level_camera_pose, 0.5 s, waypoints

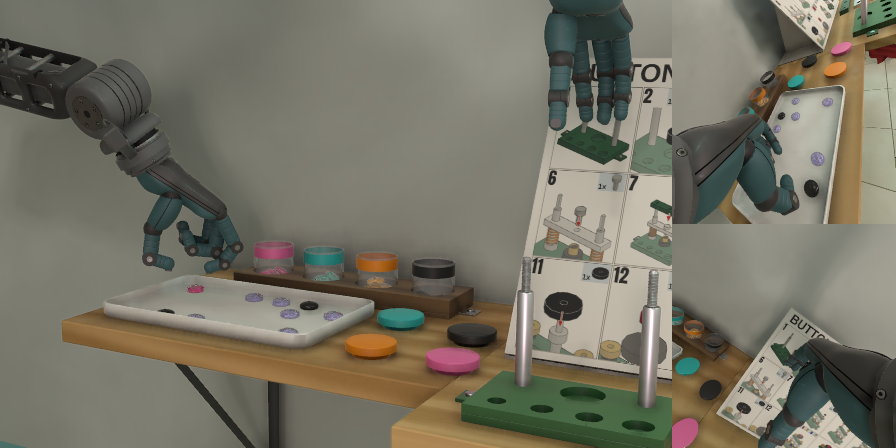R 228 61 958, 0 100 0, 49 0 87, 96, tips 15 -12 123, 21 106 124, 4 106 125, -13 107 122. L -173 262 1149, -11 99 -2, -95 -11 -28, 20, tips 17 -22 106, 17 -72 108, 6 -43 74, -10 -40 66. Camera 312, 0 17 98, 100 0 0
R557515489500600500549500587096t500500500i500500500m500500500r500500500 L457566537489599498405489472020t500500500i500500500m500500500r500500500

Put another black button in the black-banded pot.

L450572533486599496405486472020
